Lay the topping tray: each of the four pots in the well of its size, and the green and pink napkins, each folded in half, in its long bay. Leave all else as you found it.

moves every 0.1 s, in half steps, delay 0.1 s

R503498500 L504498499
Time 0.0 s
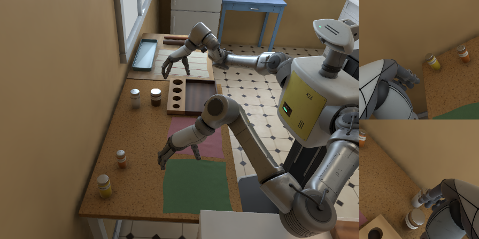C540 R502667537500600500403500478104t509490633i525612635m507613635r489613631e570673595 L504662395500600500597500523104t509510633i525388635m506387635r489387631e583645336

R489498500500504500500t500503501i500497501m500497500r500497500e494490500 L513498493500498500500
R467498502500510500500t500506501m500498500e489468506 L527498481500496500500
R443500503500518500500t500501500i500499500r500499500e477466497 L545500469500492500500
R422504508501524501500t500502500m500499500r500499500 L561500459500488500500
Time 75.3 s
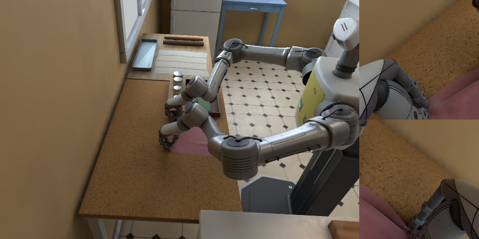C540 R498713504500600499400500510000t516535633i523549634m507549633r489551631e578649573 L494713461501600502600500491000t517459633i525448635m506447635r489449632e546637375

R510500501t503528489 L508500500t502476489m499508496
Rt503528489 L507500501t502477490i493511495m498509496
Rt503528489 Lt502477490
Rt503528489i495487493 Lt502478490i493512495m499510495
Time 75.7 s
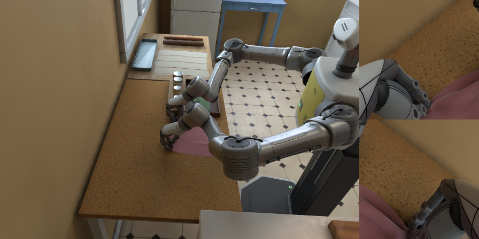C540 R500713504500600499400500510000t516535633i525548634m507549634r489551631e579649573 L495713461501600502600500491000t518453631i528450634m506445636r489449632e546637375

Rt503528489 Lt502479490i492514493m500512494
R501496501t503528489 L503498500t502480491e497492506
R501494501t503527489 L503494500t502479491e497492503
R501488501t503527489 L501488499t502478490i493516492
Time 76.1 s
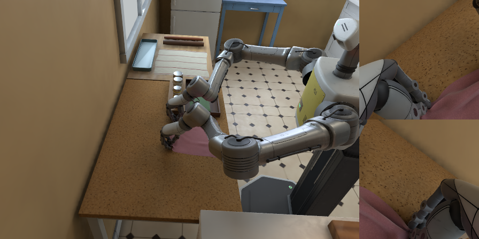C540 R500713504500600499400500510000t516537633i525550634m507549634r489551631e579649573 L495713461501600502600500491000t518452631i527448635m509446636r489449632e546636375

R503480500t503527489e496486496 L503480500t502478490i493517492
R504470499t503527489e499476501 L504470501t502478490m496513494
R507462499t503527489 L506462503t502478489i494520491
R508456497t503527489 L507456501t502478489
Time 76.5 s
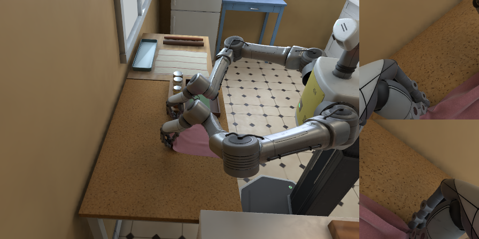C540 R500709504500600499400500510000t516537633i525550634m507549634r489551631e578645574 L496709461501600502600500491000t518451632i525446636m504448636r489449632e547634374

R508452497t503527489 L510452501t502478489
R510458499t503527489 L510460501t502478489
R508468500t503527489 L508468500t502478489m502506496
R506482500t503527489 L506482500t502478489
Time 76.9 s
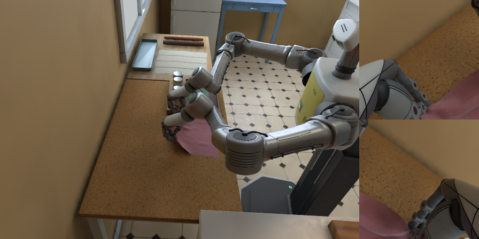C540 R501700503500600499400500510000t516537633i525550634m507549634r489551631e579640575 L497701461500600502600500491000t518451632i526446636m503452634r489451631e547629373

Rt503527489 Lt502478489
Rt503527489 L501498501t502478489
Rt503527489 Lt502478489
Rt503527489 Lt502478489
Rt503527489 Lt502478489
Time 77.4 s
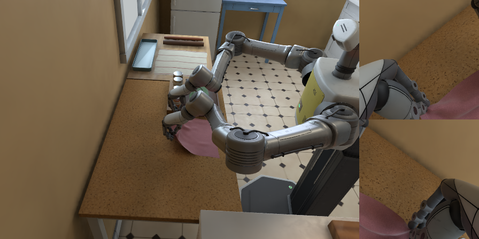C540 R502698503500600499400500510000t516537633i525550634m507549634r489551631e579639575 L497699461501600502600499491000t518451632i526446636m504452634r489450631e548628373

Rt503527489 Lt502478489
Rt503527489 Lt502478489
Rt503527489 Lt502478489
Rt503527489 Lt502478489
Rt503527489 Lt502478489
Rt503527489 Lt502478489
Rt503527489 Lt502478489
Rt503527489 Lt502478489
Rt503527489 Lt502478489
Rt503527489 Lt502478489
Rt503527489 Lt502478489
Rt503527489 Lt502478489
Rt503527489 Lt502478489
Rt503527489 Lt502478489
Rt503527489 Lt502478489
Rt503527489 Lt502478489
Rt503527489 Lt502478489
Rt503527489 Lt502478489
Rt503527489 Lt502478489
Rt503527489 Lt502478489
Rt503527489 Lt502478489
Rt503527489 Lt502478489
Rt503527489 Lt502478489
Rt503527489 Lt502478489
Rt503527489 Lt502478489
Rt503527489 Lt502478489
Rt503527489 Lt502478489
Rt503527489 Lt502478489
Rt503527489 Lt502478489
Rt503527489 Lt502478489
Rt503527489 Lt502478489
Rt503527489 Lt502478489
Rt503527489 Lt502478489
Rt503527489 Lt502478489
Rt503527489 Lt502478489
Rt503527489 Lt502478489
Rt503527489 Lt502478489
Rt503527489 Lt502478489
Rt503527489 Lt502478489
Rt503527489 Lt502478489
Rt503527489 Lt502478489
Rt503527489 Lt502478489
Rt503527489 Lt502478489
Rt503527489m498492496 Lt502478489
Rt503527489 Lt502478489
Rt503527489 Lt502478489
Rt503527489 Lt502478489
Rt503527489 Lt502478489
Rt503527489 Lt502478489
Rt503527489 Lt502478489
R503492500t503527489 L506490500t502478489e499492504
R508482500t503527489 L508480500t502478489e500486503
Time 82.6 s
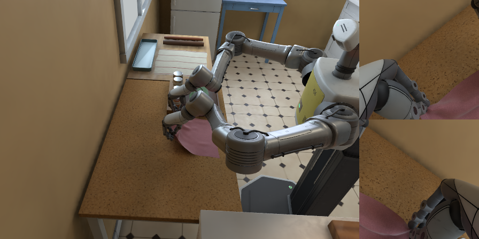C540 R502698503500600499400500510000t516537633i525550634m507550635r489551631e579639575 L497699461501600502600499491000t518451632i526446636m504452634r489450631e548628373

R514466500t503527489 L511466500499500501500t502478489e501478504
R516456501t503527489 L517456500t502478489
R520440503t503527489 L521440498t502478489
R525428500501498499500t503527489e506452506 L524430498t502478489
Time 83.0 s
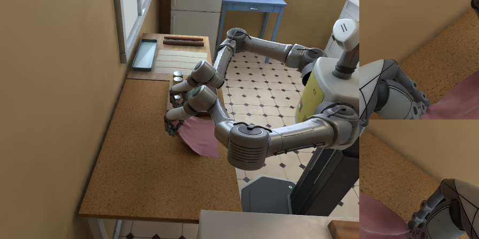C540 R504691503500600499400500510000t516537633i525550634m507550635r489551631e579635576 L500691461500600501600500491000t518451632i526446636m504452634r489450631e549623372

R530416498t503527488e507442504 L530416498t502478489
R533404501503500500500t503527488e510440504 L533404498497502500500t502478489
R534398505t503527489e516442510 L535400501t502478489
R534400511t503527489e520440511 L535398507499498499500t502478489
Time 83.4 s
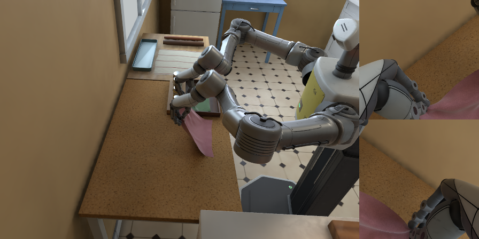C540 R510672503500600500400500509000t516537633i525550634m507550635r489551631e582624579 L506673460500600501600501490000t518451632i526446636m504452634r489450631e552613370

R531408522t503527489 L531408520t502478489
R528418534501498499500t503527488 L528420534t502478489
R523434551t503527488 L526434548499498499500t502478489
R520446562499496499500t503527488 L522444561t502478489e490462561
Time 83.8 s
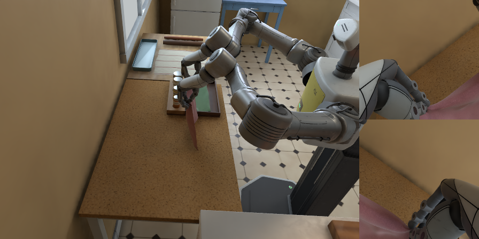C540 R516654509499600501400499509000t516537633i525550634m507550635r489551631e588612583 L512654465500600501600500492000t518451632i526446636m504452634r489450631e554602372

R516460575t503527488 L517458576499498501500t502478489
R513472589500498500500t503527488 L516472589499498501500t502478489
R508484600500498500500t503527489e558498552 L512484599500498500500t502478489
R505494606t503527489 L511492606500498500500t502478489
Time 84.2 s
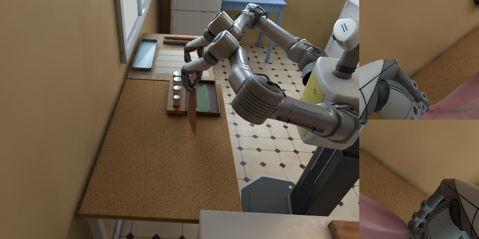C540 R519646526500600500400500507000t516537633i525550634m507550635r489551631e599609593 L516647482500600500600500493000t518451632i526446636m504452634r489450631e552595388

R505496609501498499500t503527488 L509498607t502478489
R505498609t503527488 L509498607501498501500t502478489e494500612
R505496606500498500500t503527488 L508496606t502478489e501498610
R506496605t503527488 L508496603501498501500t502478489e505504609
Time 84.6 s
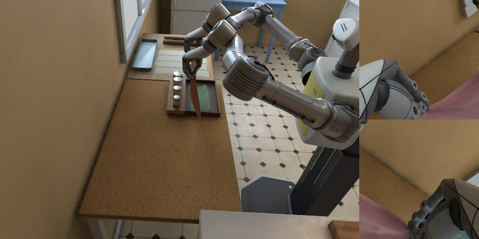C540 R520646550501600500400501505000t516537633i525550634m507550635r489551631e612610604 L517646506501600499600499495000t518451632i526446636m504452634r489450631e549594411

R505496595t503527488 L508498595t502478489e509510599
R505498583501500501500t503527488 L506500582t502478489e512512588
R503496568t503527488 L505498566t502478489
R502496555t503527488 L503496554t502478489
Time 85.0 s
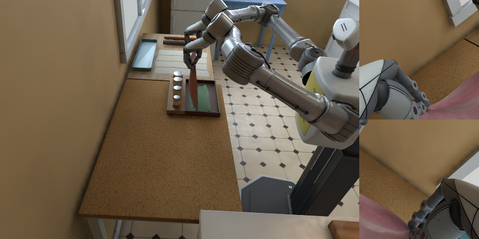C540 R521646570500600500400500504000t516537633i525550634m507550635r489551631e623611610 L518646526501600499600499496000t518451632i526446636m504452634r489450631e551594432

R503512540t503527488 L503512540t502478489
R503532528t503527488 L502534527t502478489
R511550514t503527488 L510552513t502478489
R523558503t503527488 L525560503t502478489
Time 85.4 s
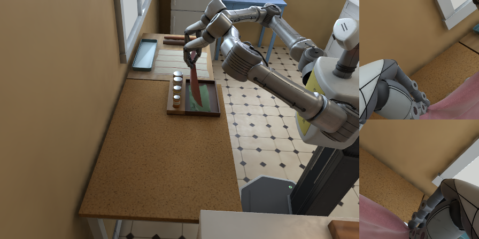C540 R521651579500600500400500504000t516537633i525550634m507550635r489551631e628613612 L519651534501600499600499496000t518451632i526446636m504452634r489450631e553597442

R542556497t503527488 L544556496t502478489e493520504
R559550494t503527488 L559550494t502478489
R569548495t503527488 L566546495t502478489
R566552495t503527488 L566552495t502478489
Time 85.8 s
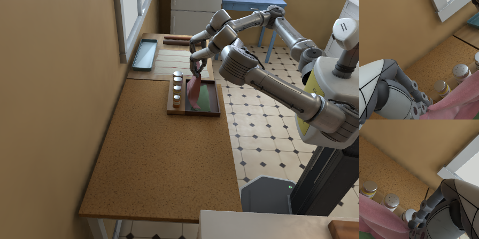C540 R531663579499600501400499505000t516537633i525550634m507550635r489551631e636617615 L529663534500600500600500495000t518451632i526446636m504452634r489450631e551601443

R564556495t503527488e551502511 L564556495t502478489
R561556495t503527488 L562556494t502478489
R564554495t503527488 L562554494t502478489
R566554495t503527489 L564554495t502478489e503524525
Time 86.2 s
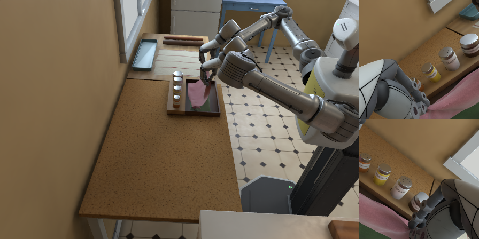C540 R544675578499600501400499505000t516537633i525550634m507550635r489551631e648617618 L542675534500600500600500496000t518451632i526446636m504452634r489450631e550606445

R564554495t503527489 L564554495t502478489e504524527
R561554495t503527488 L561554495t502478489e504526527
R552546495t503527488 L552546495t502478489
R538532496t503527489 L538534496t502478489
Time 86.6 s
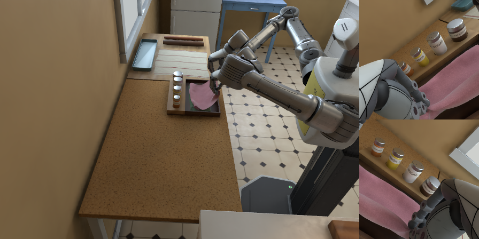C540 R557687578499600501400499505000t516537633i525550634m507550635r489551631e658618619 L555687533500600500600500495000t518451632i526446636m504452634r489450631e551611450

R523518497t503527489 L523518497t502478489
Rt503527489 Lt502478489
R503500497499500499500t503527488 L503498497t502478489
Rt503527488 Lt502478489
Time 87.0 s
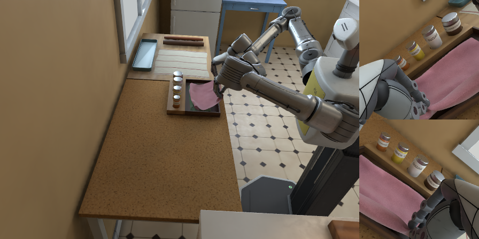C540 R561691577500600500400500504000t516538633i525550634m507550635r489551631e662618619 L559691533500600500600500496000t518451632i526446636m504452634r489450631e552614453

Rt503527488 Lt502478489
Rt503527488 Lt502478489
Rt503527488 Lt502478489
Rt503527488 L501498496t502478489
Rt503527488 Lt502478489
Rt503527488 L501498496t502478489
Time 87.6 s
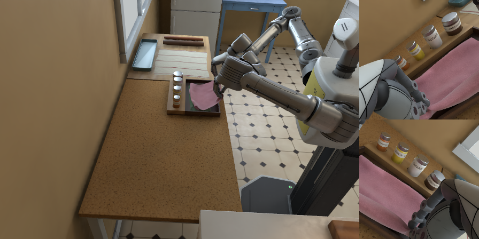C540 R561691577500600500400500504000t517538633i525550634m507550635r489551631e662618619 L559691533500600500600500495000t518451632i526446636m504452634r489450631e552614453

Rt503527488 Lt502478489
Rt503527488 Lt502478489
R494498497t503527488 L494498497t502478489
R475500497501498504500t503527488 L476500496500498503500t502478489
R452502497501494507500t503527488 L455502497501494507500t502478489
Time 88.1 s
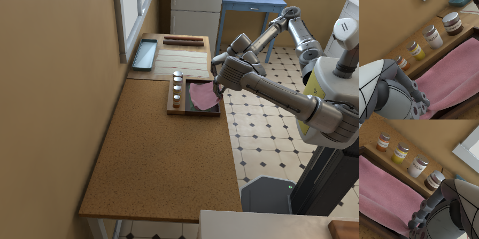C540 R560691577500600500400500504000t517538633i525550634m507550635r489551631e662619619 L558691533500600500600500496000t518451632i526446636m504452634r489450631e551614452

R435504498501494507500t503527488 L439506499500492508500t502478489
R428508496500494508500t503527488 L432512498500494511500t502478489
R429516498500496511500t503527488 L435520498500496511500t502478489e497514500
R435522498500498514500t503527488 L442526496501498513500t502478489e496518499
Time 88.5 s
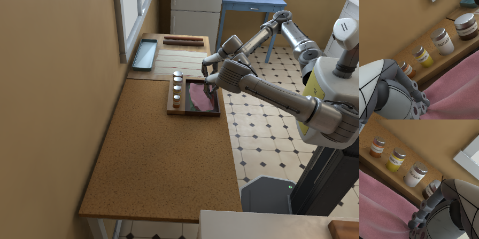C540 R545693577495600500400495500000t517538633i525550634m507550635r489551631e652624620 L544693533493600499600507500000t518451632i526446636m504452634r489450631e550616451

R443532497500498514500t503527488 L449532497501500513500t502478489e496526501
R450538496501500513500t503527488 L453540496501500513500t502478489e497530506
R459542496501500510500t503527488 L462540496t502478489
R466538497t503527489 L470538496t502478489
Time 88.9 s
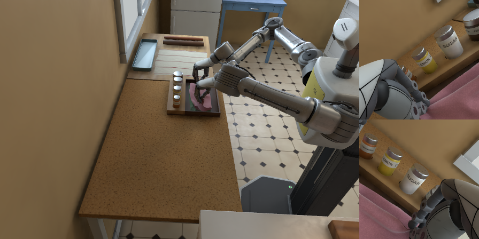C540 R533700577486599500401486499000t517538633i525550634m507550635r489551631e642634619 L533701533485599499599515501000t518451632i526446636m504452634r489450631e550620451

R473534499t503527489 L476534496t502478489
R480528497t503527488 L480526497t502478489
R491514497t503527488 L491514497t502478489
R499502499t503527488 Lt502478489
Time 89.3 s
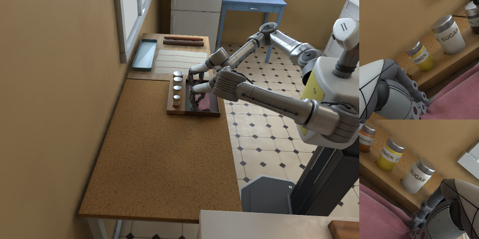C540 R527708577485599500401485499000t517538633i525550634m507550635r489551631e637641618 L527708533485599500599515501000t518451632i526446636m504452634r489450631e549626451

R503498497500500503500t503527489 Lt502478489
R503498497t503527489 Lt502478489
Rt503527488 Lt502478489
Rt503527488 Lt502478489
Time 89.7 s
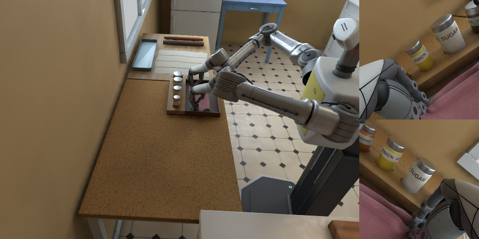C540 R527708577484599500401484499000t517538633i525550634m507550635r489551631e637642618 L528708533485599500599515501000t518451632i526446636m504452634r489450631e549626451

Rt503527488 Lt502478489
Rt503527488 Lt502478489
Rt503527489 Lt502478489
Rt503527489 Lt502478489
Rt503526489i495486493m499493496r500501500 Lt502480490i494519491r500498500
Rt501515494i498497498m500503499r500509501 Lt500492496i497508497m502497500r500492501
Rt499497500i501515502m500517501r500522502 Lt497514502i499490500m503480502r500481503
Rt497485501i501525501m500530503r500523501 Lt495528503i499477500m502471502r500474501
Rt497480502i500524501m499524501r500520499 Li500479500m501476502r500482500
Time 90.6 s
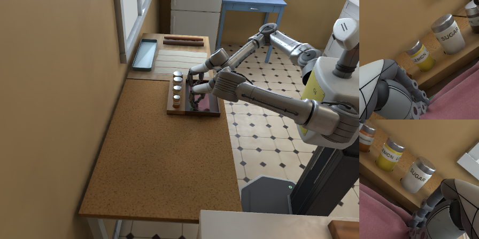C540 R527708577484599500401484499000t517539633i525552635m507552634r489556632e637642618 L528708533485599500599515501000t519450631i526444636m505450634r489445632e549626451

Rt498486501i499517499 Lt497518501i500484499m501485499r500493498
Rt499495500r500505499 Lt499506500m500494499r500495499
Ri500503500 Lt500501500m500497500
hold
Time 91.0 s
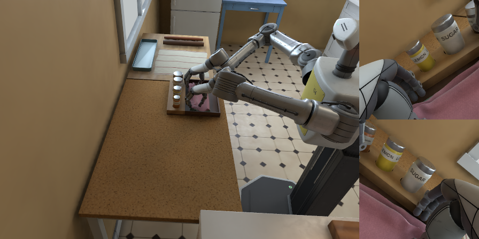C540 R527708577484599500401484499041t514522634i525579635m506579636r489580631e637642618 L528708532485599500599515501041t514479634i525422635m507421635r489424632e549626451

hold
hold
R500498497
R499498499 L499498499
R497498497 L496498499
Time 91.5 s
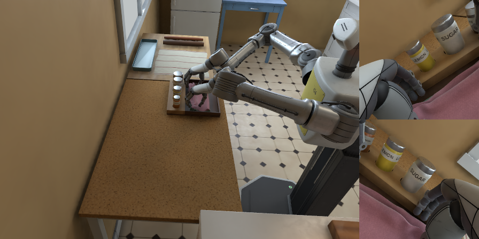C540 R527708577484599500401484499042t514521634i525580636m506579636r489580631e637642618 L527708533485599500599515501042t514478634i525421635m506420636r489420632e549626451

R497498497 L496498499
R496496499 L497498497
R496494499m501501500 L497496497
R497486497 L497486497
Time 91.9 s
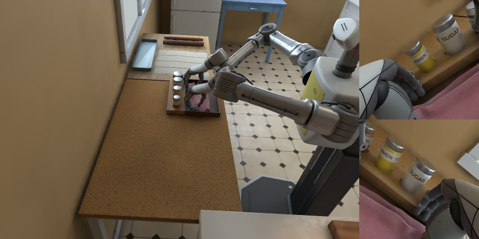C540 R526708577484599500401484499042t514521634i525580636m506578635r489580631e636642618 L526708533485599500599515501042t514478634i525421635m506420636r489420632e549627451

R500476497m501502500e493480499 L500476497e500496500
R507462499500502497500m500501500 L506464497499502499500e501476496
R514450497500504494500 L510450496500504494500e501464493
R524432498500506489500 L516430496500506492500e501454487
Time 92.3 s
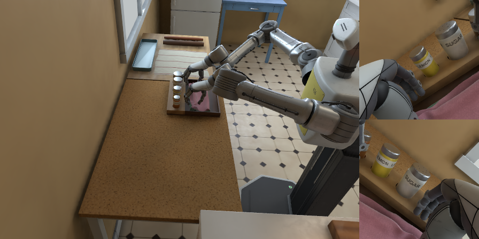C540 R526702577485599500401485500043t514521634i525580636m507580635r489580631e636638618 L526702532486599500599514500042t514478634i525421635m506420636r489420632e548624450

R534416500500506489500 L523416494500506489500e501448479
R544412504500506489500 L537412491500504489500e504446482
R554418508500504489500 L548416488500504492500e507448484
R565424514500502492500 L559424486500502492500e510450487
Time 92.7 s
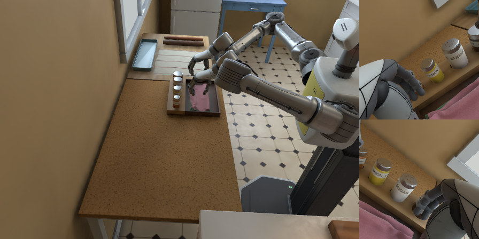C540 R534686578493600500400493504043t514521634i525580636m507580635r489581631e641626618 L533685531493600501600507496042t514478634i525421635m506420636r489420632e549612445

R569432518501500493500 L568432483500500492500
R569436518500500492500 L569438481499500493500
R562442517 L562446483497500494500
R547456512500500494500 L545458486
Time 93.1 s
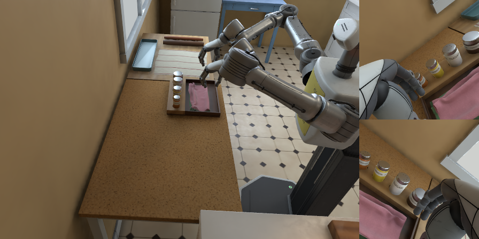C540 R549672582498600500400498505043t514521634i525580636m507580635r489581631e655615618 L547671528498600501600502495042t514478634i525421635m506420636r489420632e551602442

R533470507 L531472491499500496500
R516484501 L516488493
hold
L501498499
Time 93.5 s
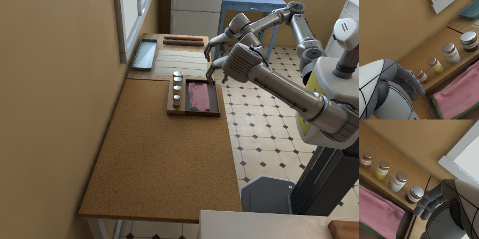C540 R554667584499600500400499505043t514521634i525580636m507580635r489581631e662611617 L552667526500600500600500495042t514478634i525421635m506420636r489420632e552597441

hold
hold
hold
hold
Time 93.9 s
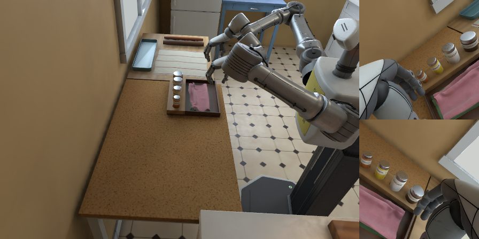C540 R554667584500600500400500505043t514521634i525580636m507580635r489581631e662611617 L552667527500600500600500495042t514478634i525421635m506420636r489420632e552597441

hold
hold
hold
hold
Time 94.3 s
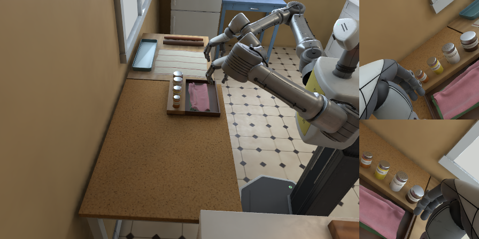C540 R554667584500600500400500505043t514521634i525580636m507580635r489581631e662611617 L552667527500600500600500495042t514478634i525421635m506420636r489420632e552597441

hold
hold
hold
hold
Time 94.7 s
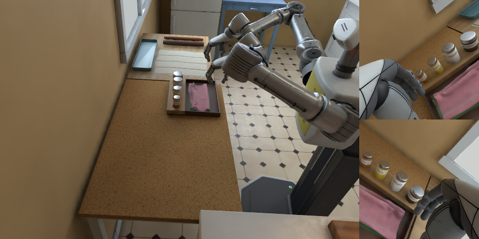C540 R554667584500600500400500505043t514521634i525580636m507580635r489581631e662611617 L552667527500600500600500495042t514478634i525421635m506420636r489420632e552597441

done
